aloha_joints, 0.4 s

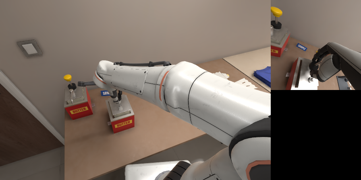R joints -36 -9 127 -52 47 55, 489 214 1022, 0 -3 -100, 99 -11 0, 35, tips 20 34 176, 34 90 178, 9 90 177, -15 61 79, -31 60 72. Torso joints 498. Base. Head -4 47. Camera 20 151 1565, 68 -5 -73, -7 -100 0
[-0.625, -0.154, 2.220, -0.914, 0.823, 0.965, 0.26, 0.020, 0.034, 0.176, 0.034, 0.090, 0.178, 0.009, 0.090, 0.177, -0.015, 0.061, 0.079, -0.031, 0.060, 0.072, 0.498, 0.000, 0.000, 0.000, -0.071, 0.821]

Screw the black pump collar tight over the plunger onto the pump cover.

[-0.625, -0.146, 2.225, -0.919, 0.812, 0.980, 0.15, 0.022, 0.049, 0.173, 0.033, 0.084, 0.176, 0.009, 0.083, 0.175, -0.015, 0.062, 0.079, -0.031, 0.060, 0.072, 0.498, 0.000, 0.000, 0.000, -0.071, 0.821]
